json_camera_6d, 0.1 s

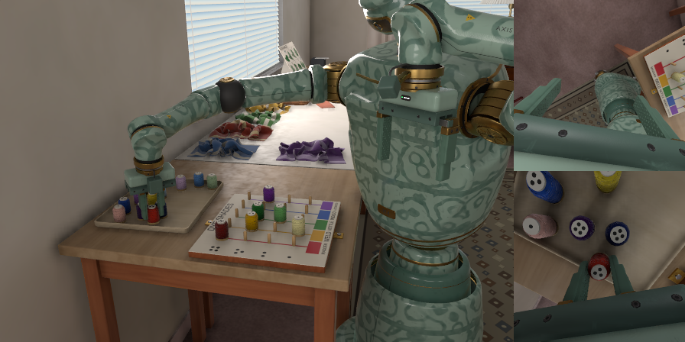R -259 102 1142, -4 88 47, 87 -20 45, 30. L 248 -15 736, 4 94 35, -51 -28 81, 110. Base. Camera 524, -3 -94 -35
{"right": {"position": [-0.259, 0.102, 1.142], "rotation": [-0.493, -0.425, 0.759, 0.869, -0.195, 0.455], "gripper": 0.030}, "left": {"position": [0.248, -0.015, 0.736], "rotation": [-0.858, 0.206, -0.471, -0.513, -0.280, 0.812], "gripper": 0.110}, "base": [0.000, 0.000, 0.000]}

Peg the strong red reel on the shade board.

{"right": {"position": [-0.239, 0.073, 1.120], "rotation": [-0.493, -0.425, 0.759, 0.869, -0.196, 0.454], "gripper": 0.024}, "left": {"position": [0.248, -0.015, 0.736], "rotation": [-0.858, 0.205, -0.471, -0.513, -0.280, 0.812], "gripper": 0.110}, "base": [0.000, 0.000, 0.000]}
